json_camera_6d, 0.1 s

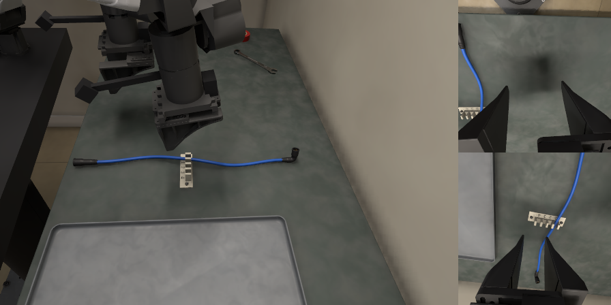R -104 -24 514, 6 66 75, -19 -73 66, 30. L -250 -160 643, -4 66 75, -21 -74 64, 75. Camera 494, 9 -68 -72
{"right": {"position": [-0.104, -0.024, 0.514], "rotation": [-0.980, 0.183, -0.084, -0.192, -0.730, 0.656], "gripper": 0.030}, "left": {"position": [-0.250, -0.160, 0.643], "rotation": [-0.976, 0.132, -0.172, -0.212, -0.743, 0.635], "gripper": 0.075}}

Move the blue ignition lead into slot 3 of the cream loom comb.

{"right": {"position": [-0.082, -0.026, 0.546], "rotation": [-0.979, 0.201, -0.042, -0.178, -0.727, 0.663], "gripper": 0.030}, "left": {"position": [-0.250, -0.160, 0.643], "rotation": [-0.976, 0.132, -0.172, -0.212, -0.743, 0.635], "gripper": 0.075}}
